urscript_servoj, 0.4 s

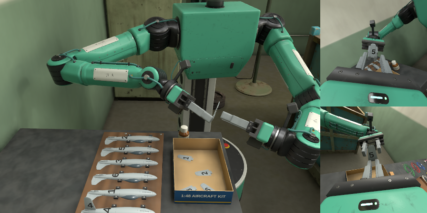R joints 62 67 -64 129 54 -29 172, 577 -171 167, 67 67 -33, 70 -43 57, 11. L joints 63 5 -56 58 -31 85 -120, 595 -125 176, -61 -78 17, -69 41 -60, 39. Torso joints 491. Camera 1199 -401 589, -85 12 -51, 15 99 0
servoj([1.0907, 1.1779, -1.1223, 2.2489, 0.9481, -0.5028, 3.0058]) # right
rq_move(229) # right
servoj([1.1013, 0.0876, -0.9768, 1.0104, -0.5348, 1.4897, -2.0874]) # left
rq_move(164) # left
set_torso([0.491])

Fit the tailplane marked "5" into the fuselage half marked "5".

servoj([1.0931, 1.1779, -1.1225, 2.2486, 0.9511, -0.5040, 3.0043]) # right
rq_move(234) # right
servoj([1.0908, 0.0946, -1.0047, 1.0937, -0.5260, 1.3865, -2.0695]) # left
set_torso([0.490])
